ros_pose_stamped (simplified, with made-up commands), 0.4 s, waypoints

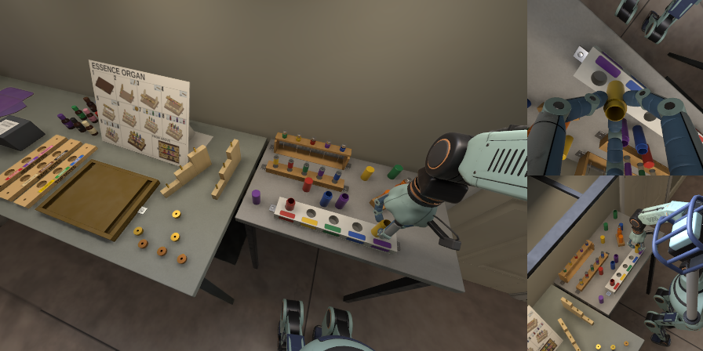R 293 -52 111, -1 -1 -100, 0 100 -1, 22, tips 0 -19 146, 17 10 146, -16 9 146. Base. Camera 49 222 592, 58 10 -81, 16 -99 0
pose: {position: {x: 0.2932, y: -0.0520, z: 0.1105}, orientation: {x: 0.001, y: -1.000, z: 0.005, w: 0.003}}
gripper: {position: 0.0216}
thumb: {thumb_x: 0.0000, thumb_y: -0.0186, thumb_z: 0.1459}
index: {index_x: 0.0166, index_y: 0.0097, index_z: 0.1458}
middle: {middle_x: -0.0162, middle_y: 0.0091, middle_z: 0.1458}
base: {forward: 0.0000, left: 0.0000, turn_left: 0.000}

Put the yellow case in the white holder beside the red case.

pose: {position: {x: 0.3316, y: 0.1064, z: 0.1082}, orientation: {x: 0.000, y: -1.000, z: -0.004, w: 0.000}}
gripper: {position: 0.0068}
thumb: {thumb_x: 0.0000, thumb_y: -0.0087, thumb_z: 0.1417}
index: {index_x: 0.0037, index_y: 0.0023, index_z: 0.1390}
middle: {middle_x: -0.0026, middle_y: 0.0019, middle_z: 0.1386}
base: {forward: -0.0001, left: -0.0001, turn_left: 0.000}
